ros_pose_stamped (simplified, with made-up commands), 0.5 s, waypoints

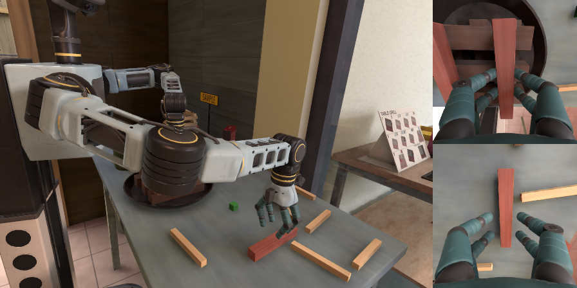R 557 -320 913, 0 0 -100, 33 -95 0, 38, tips 19 -27 131, 19 27 131, -19 27 131, -19 -27 131. L 339 9 972, 0 0 -100, 27 -96 0, 21, tips 19 19 130, 19 -18 130, -19 -17 130, -19 21 131. Base. Camera 219 -776 1321, 31 90 -32, 95 -31 5
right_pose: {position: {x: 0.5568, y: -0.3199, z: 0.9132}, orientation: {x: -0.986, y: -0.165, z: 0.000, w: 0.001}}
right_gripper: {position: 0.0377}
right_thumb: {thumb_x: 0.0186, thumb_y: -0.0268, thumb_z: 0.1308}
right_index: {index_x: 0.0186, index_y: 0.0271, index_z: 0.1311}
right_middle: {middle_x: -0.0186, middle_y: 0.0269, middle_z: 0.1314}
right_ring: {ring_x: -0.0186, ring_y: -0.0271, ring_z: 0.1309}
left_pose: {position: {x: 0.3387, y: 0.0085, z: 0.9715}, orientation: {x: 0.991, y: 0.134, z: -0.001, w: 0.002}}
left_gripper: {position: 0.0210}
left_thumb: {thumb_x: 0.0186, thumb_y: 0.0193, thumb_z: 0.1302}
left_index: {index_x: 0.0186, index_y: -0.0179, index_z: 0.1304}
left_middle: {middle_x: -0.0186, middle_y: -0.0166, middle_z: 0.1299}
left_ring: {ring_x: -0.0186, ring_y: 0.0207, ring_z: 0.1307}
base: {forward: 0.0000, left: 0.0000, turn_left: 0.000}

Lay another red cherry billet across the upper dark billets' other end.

right_pose: {position: {x: 0.5582, y: -0.3217, z: 0.8709}, orientation: {x: -0.986, y: -0.165, z: -0.001, w: 0.001}}
right_gripper: {position: 0.0380}
right_thumb: {thumb_x: 0.0185, thumb_y: -0.0273, thumb_z: 0.1308}
right_index: {index_x: 0.0186, index_y: 0.0272, index_z: 0.1311}
right_middle: {middle_x: -0.0186, middle_y: 0.0269, middle_z: 0.1313}
right_ring: {ring_x: -0.0186, ring_y: -0.0274, ring_z: 0.1309}
left_pose: {position: {x: 0.3398, y: 0.0077, z: 0.9539}, orientation: {x: 0.993, y: 0.122, z: -0.002, w: 0.001}}
left_gripper: {position: 0.0061}
left_thumb: {thumb_x: 0.0186, thumb_y: -0.0033, thumb_z: 0.1200}
left_index: {index_x: 0.0186, index_y: 0.0148, index_z: 0.1127}
left_middle: {middle_x: -0.0186, middle_y: 0.0155, middle_z: 0.1118}
left_ring: {ring_x: -0.0186, ring_y: -0.0139, ring_z: 0.1120}
base: {forward: 0.0001, left: -0.0001, turn_left: 0.000}
